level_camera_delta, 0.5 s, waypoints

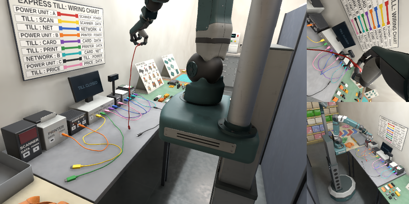R -64 80 1028, 22 89 40, -89 1 46, 0, tips 17 35 106, 19 55 108, 7 46 62. Base. Camera 1343, 2 36 93, 100 -5 0

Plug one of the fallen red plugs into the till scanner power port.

R387616400494445477499t502513494i502486490m500500500 B500500500
